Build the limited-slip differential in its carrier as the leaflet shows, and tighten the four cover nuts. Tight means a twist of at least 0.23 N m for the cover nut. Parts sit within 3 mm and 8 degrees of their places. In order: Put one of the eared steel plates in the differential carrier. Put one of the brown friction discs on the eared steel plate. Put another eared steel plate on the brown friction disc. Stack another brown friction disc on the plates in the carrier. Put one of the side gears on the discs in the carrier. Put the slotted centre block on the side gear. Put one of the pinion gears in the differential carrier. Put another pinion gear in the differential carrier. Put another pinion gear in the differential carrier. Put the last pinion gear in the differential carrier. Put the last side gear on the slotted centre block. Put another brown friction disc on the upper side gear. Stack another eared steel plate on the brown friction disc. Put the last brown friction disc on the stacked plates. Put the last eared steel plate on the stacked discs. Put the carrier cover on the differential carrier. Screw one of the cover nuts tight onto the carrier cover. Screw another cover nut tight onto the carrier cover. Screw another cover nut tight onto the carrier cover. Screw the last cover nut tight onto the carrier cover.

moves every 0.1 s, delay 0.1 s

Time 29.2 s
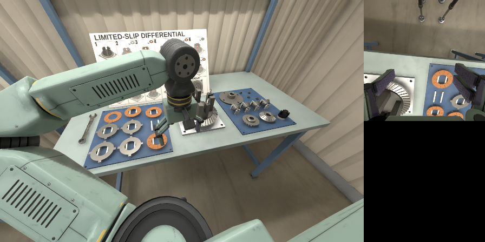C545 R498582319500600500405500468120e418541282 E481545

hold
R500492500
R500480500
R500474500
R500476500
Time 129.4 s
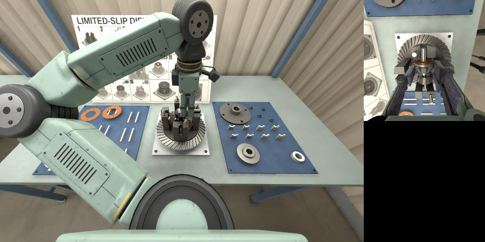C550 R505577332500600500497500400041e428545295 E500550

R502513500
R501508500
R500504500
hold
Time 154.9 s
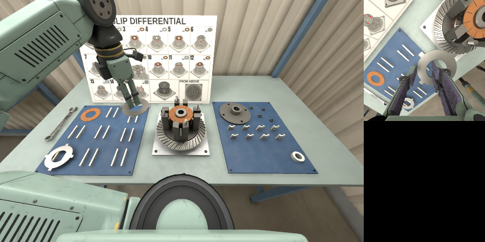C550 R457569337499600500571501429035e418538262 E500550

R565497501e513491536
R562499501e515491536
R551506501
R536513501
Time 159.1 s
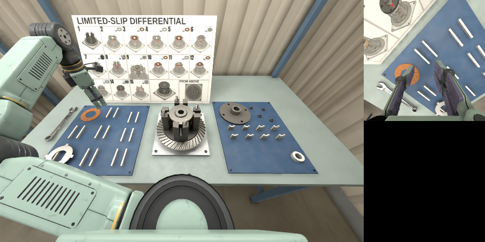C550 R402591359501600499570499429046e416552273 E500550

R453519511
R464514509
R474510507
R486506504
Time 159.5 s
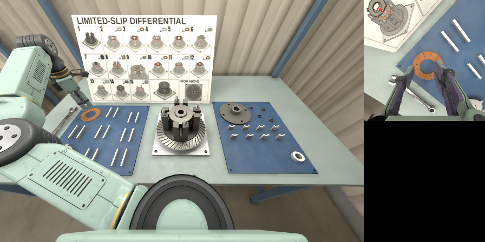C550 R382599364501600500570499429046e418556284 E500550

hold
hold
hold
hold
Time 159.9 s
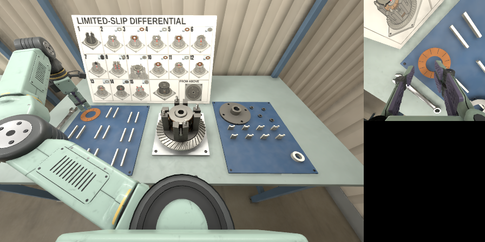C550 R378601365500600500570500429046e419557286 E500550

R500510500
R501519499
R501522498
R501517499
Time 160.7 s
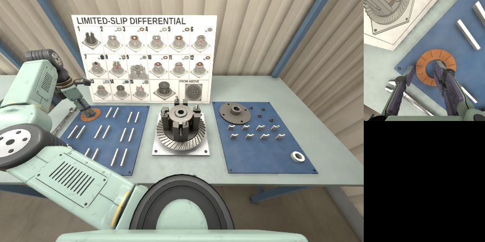C550 R378610364500600500570500429046e417561284 E500550

R500500500500500500486
hold
hold
hold
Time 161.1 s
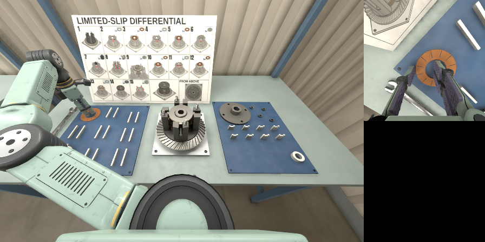C550 R378610364500600500570500429039e417561284 E500550

hold
hold
R500500500500500500494
R500497500
R500493500
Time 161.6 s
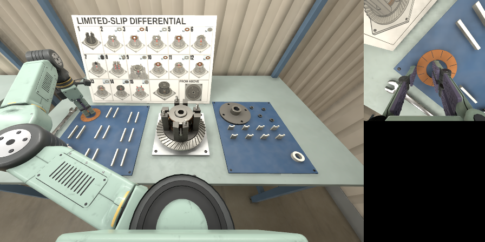C550 R378609364500600500570500429036e417561284 E500550

R500486500
R500482500
R500487500
hold
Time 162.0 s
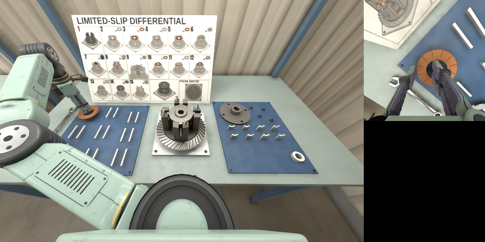C550 R378604364500600500570500429035e418559284 E500550

R500500500
hold
R502498500
R513494497
R526488494
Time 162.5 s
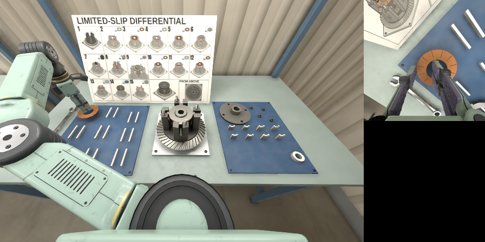C550 R379603364500600500570500429035e418558284 E500550

R540481491
R549477489
R556475487
R559474486
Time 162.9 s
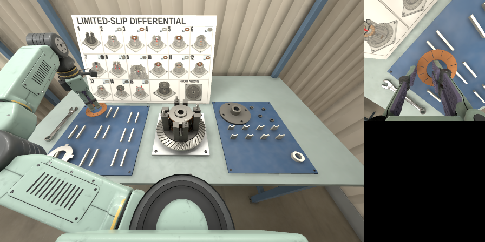C550 R397595360499600500570501429035e415554275 E500550

R560473486
R561472486
R561473486
R560473486
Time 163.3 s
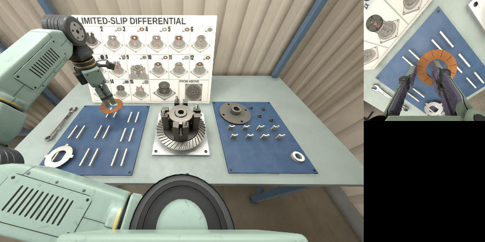C550 R419585355499600501570501429035e416547268 E500550

R561472486
R561473486
R562475486e508486510
R562477486e506493516
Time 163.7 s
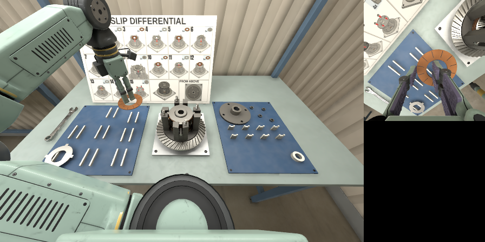C550 R448573348499600501570501429035e419539266 E500550

R564483486e507494519
R564491486e509494522
R565496486e510496525
R562499486e512494526
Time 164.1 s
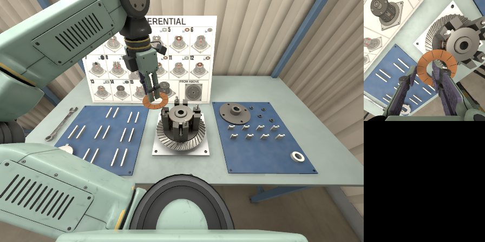C550 R475567342499600500570501429035e422536274 E500550

R550506489
R535513492
R519515496
R507513498
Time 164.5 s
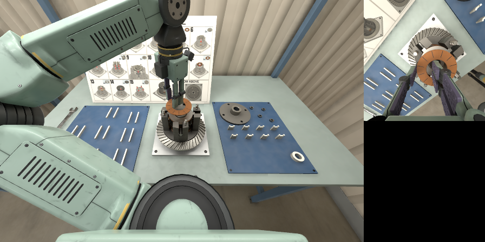C550 R493570338499600500570501429035e427533282 E500550

R501508500
hold
hold
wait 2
R500505500
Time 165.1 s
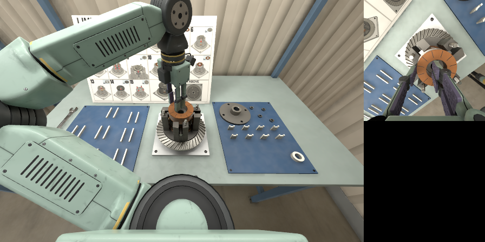C550 R494573338500600500570500429035e426535283 E500550

R500511501
R500511501
R500506500
hold
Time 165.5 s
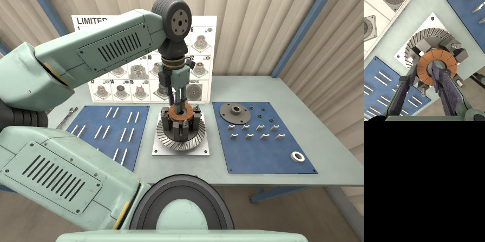C550 R494577338500600500570500429035e426536283 E500550

hold
hold
R500500500500500500510
R500500500500500500508
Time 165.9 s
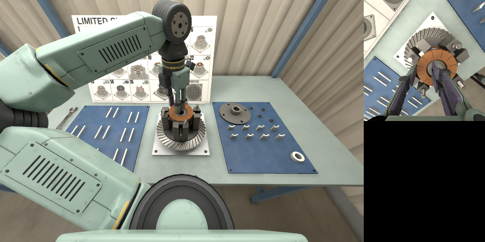C550 R494577338500600500570500429035e425536283 E500550

hold
hold
hold
hold
R499486500
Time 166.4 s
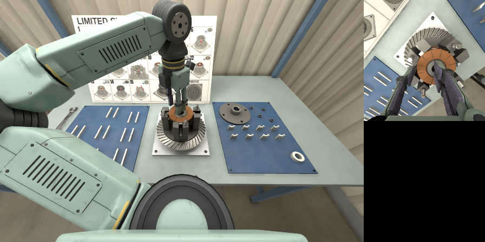C550 R494577338500600500570500429043e425536283 E500550

R495473498500500500503
R479472493500500500503
R460479489
R445491486
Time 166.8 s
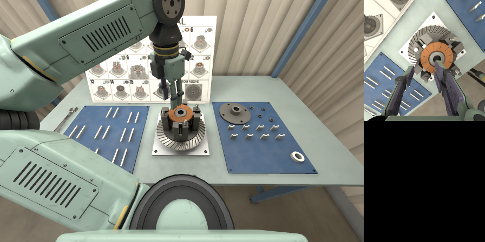C550 R490569337500600500570500428046e425534280 E500550

R438500484e481515454
R437508483e486510448
R437513483e492504444
R439517484e494509451
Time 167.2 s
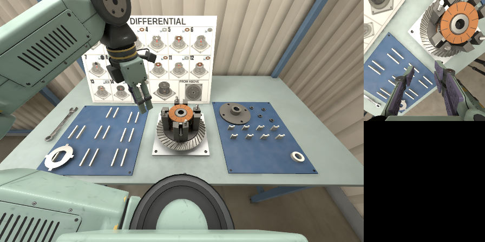C550 R462568330501600500570500429046e417540261 E500550

R438520483e498507452
R438522483e500509457
R439521484e504503461
R438521484e503506468
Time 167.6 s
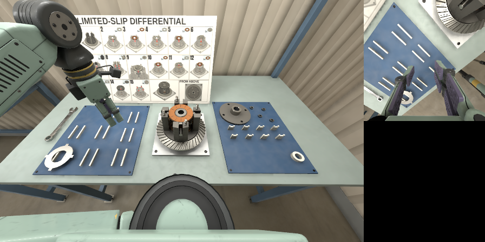C550 R436577323501600500570500429046e416544241 E500550

R439521484e500513476
R439522484e502508480
R439522484e504503482
R438521483e501507487
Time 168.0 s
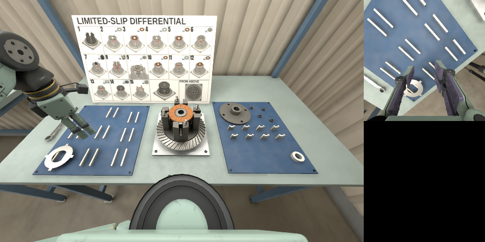C550 R411586316501600500570499429046e417548230 E500550

R439521484
R446519487
R452518488
R463514491
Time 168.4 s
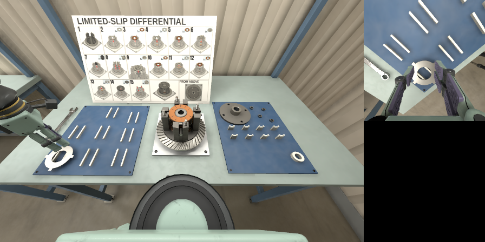C550 R386594309501600500570499429046e416552226 E500550

R475509494
R486505498
R495502500
hold
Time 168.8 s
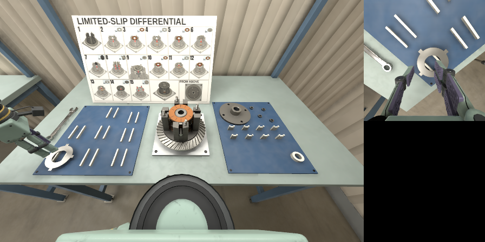C550 R377598307501600500570500429046e415555227 E500550

hold
R501506501
R501513501
R500517501
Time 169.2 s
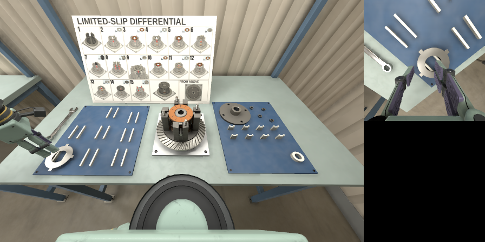C550 R377599307500600500570500429046e415556227 E500550

R500517500
R500515500
R500512500
R500507501
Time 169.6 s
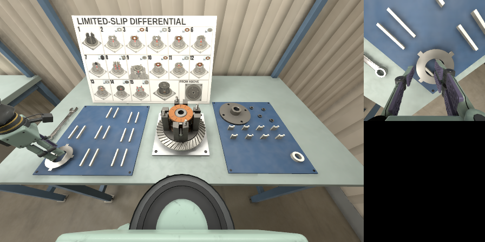C550 R377606307500600500570500429046e415559226 E500550

R500503500
R500501500
R500500500500500500485
hold
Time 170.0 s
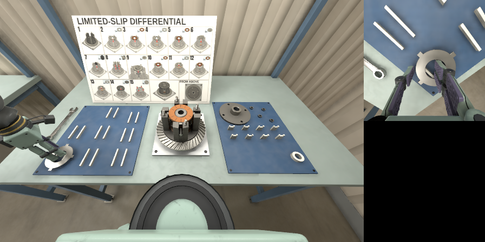C550 R377608307500600500570500429046e415560226 E500550

hold
hold
R500501500500500500493
hold
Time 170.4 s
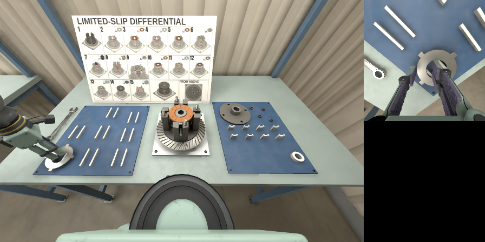C550 R377608307500600500570500429035e415560226 E500550

R500500500
R500497500
R500493500
R500486500
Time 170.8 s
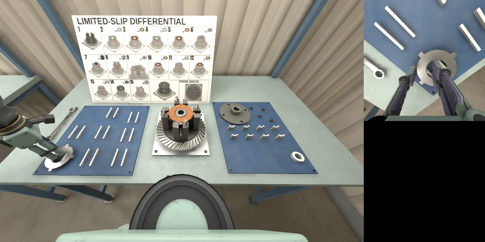C550 R377607307500600500570500429035e415560226 E500550

R500482500
R500486500
hold
hold
